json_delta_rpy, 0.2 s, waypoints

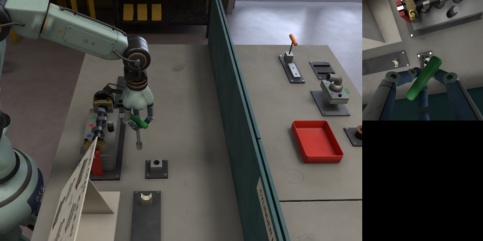R 431 40 223, -2 -2 -100, 70 71 -3, 3, tips 0 -12 147, 9 6 146, -5 4 145. Base. Camera 497 -758 977, 6 73 -68, 100 -6 3

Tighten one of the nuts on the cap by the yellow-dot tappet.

{"arm": {"position": {"x": -25.6, "y": 2.1, "z": 14.9}, "rotation": {"roll": 0.1, "pitch": 1.1, "yaw": 22.3}, "grip": 0.00, "thumb": {"thumb_x": 0.0, "thumb_y": 13.0, "thumb_z": -7.0}, "index": {"index_x": -10.2, "index_y": -11.8, "index_z": -8.0}, "middle": {"middle_x": 8.8, "middle_y": -5.1, "middle_z": -5.9}}, "base": {"forward": 0.0, "left": 0.2, "turn_left": 0.0}}
